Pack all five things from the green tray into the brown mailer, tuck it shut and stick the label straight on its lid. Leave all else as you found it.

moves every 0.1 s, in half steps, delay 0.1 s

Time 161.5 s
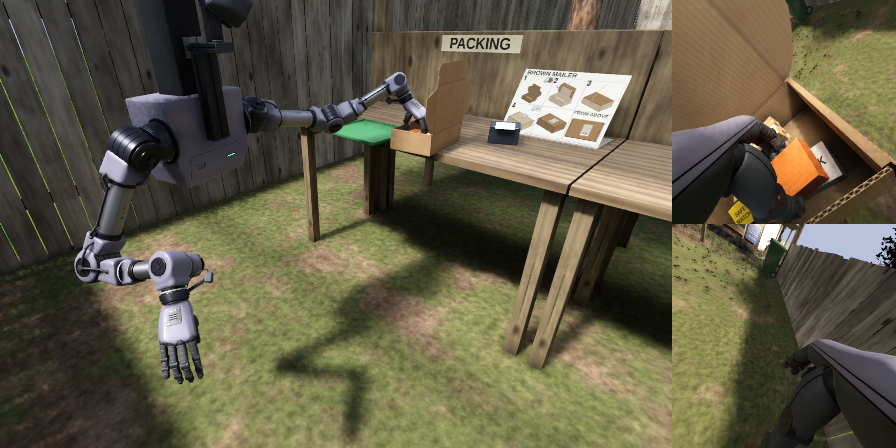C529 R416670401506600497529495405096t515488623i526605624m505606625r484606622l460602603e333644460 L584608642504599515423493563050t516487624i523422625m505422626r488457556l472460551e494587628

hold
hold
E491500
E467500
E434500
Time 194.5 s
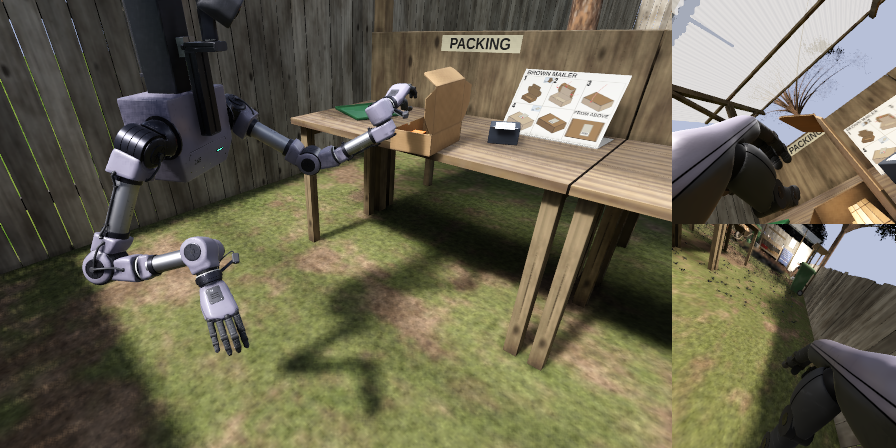C529 R434670420507600498551495414096t515488623i526605624m505606625r484606622l460602603e340644458 L573572611549556567469583453030t515476624i522431625m505431625r489460566l473463559e477611580

L497548462471500544500
L493546452473504542500
L489544445475508543500
L488536449481508538500
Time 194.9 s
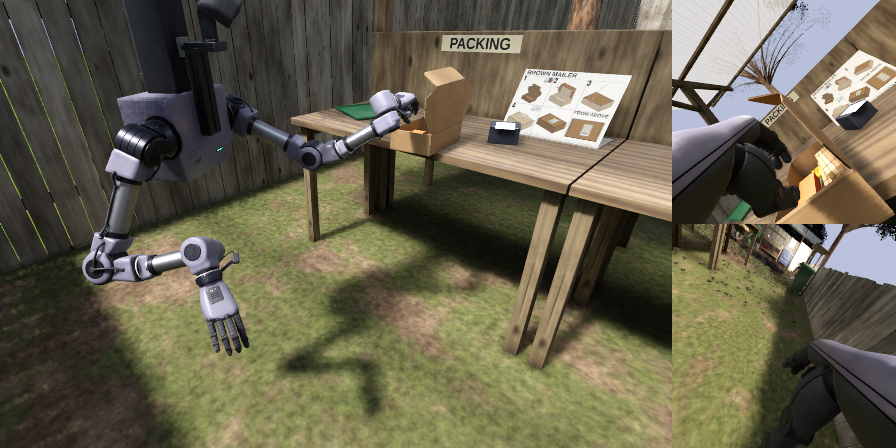C529 R434670420507600498551495414096t515488623i526605624m505606625r484606622l460602603e340644458 L571583602527580553445558440030t515476624i522431625m505431625r489460566l473463559e479604573

L490522462486508527500
L494512477491506516500
L496504493496502507500
hold
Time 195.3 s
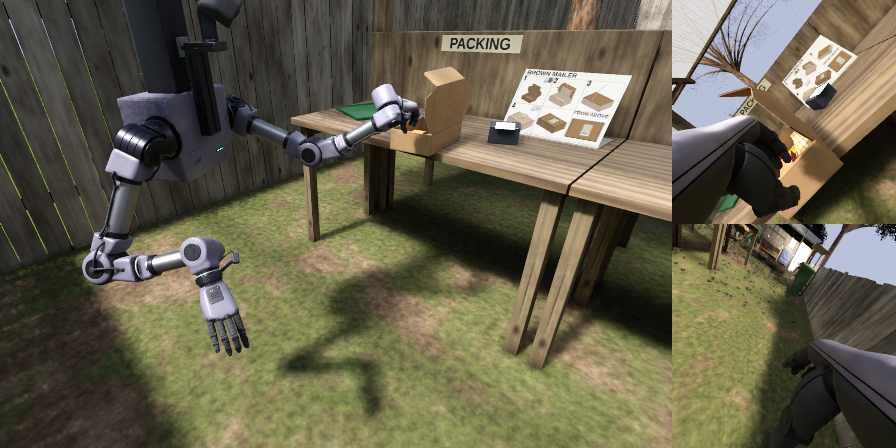C529 R434670420507600498551495414096t515488623i526605624m505606625r484606622l460602603e340644458 L569588594515589544433542438030t515476624i522431625m505431625r489460566l473463559e479601570

hold
hold
B500500505
B500501518
B501502531
